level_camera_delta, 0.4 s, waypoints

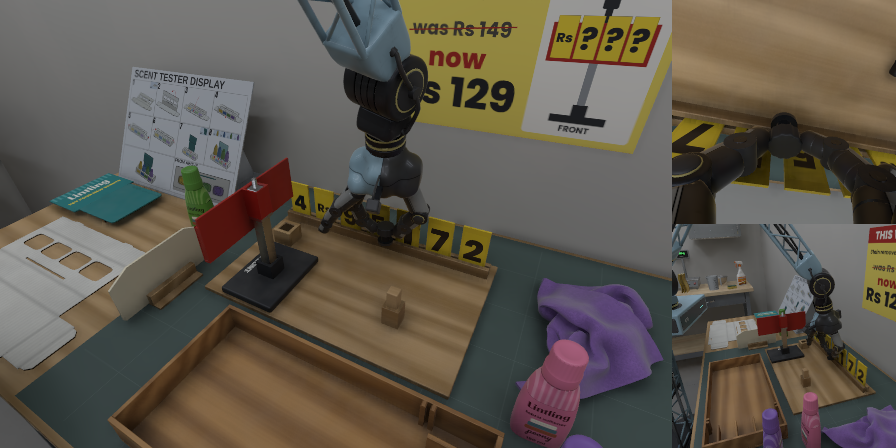R 69 416 583, 5 98 21, -94 -3 33, 25, tips 0 -24 175, 30 107 169, 0 24 177, -30 105 172. Camera 1349, -3 57 82, 100 5 0

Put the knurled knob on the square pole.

R484410497499501502485t500518493i500488506m500473489r500503497
